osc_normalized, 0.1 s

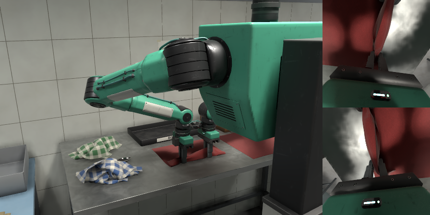R 405 -96 14, -1 0 -100, 100 -10 -1, 16. L 420 34 14, 0 0 -100, -100 10 0, 12. Base. Camera -508 642 567, 85 -46 -27, -48 -87 -3

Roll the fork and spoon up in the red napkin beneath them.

[0.002, 0.000, 0.006, 0.000, 0.044, 0.000, 0.74, 0.003, 0.000, 0.009, 0.003, 0.046, 0.003, 0.80, 0.000, 0.000, 0.000]
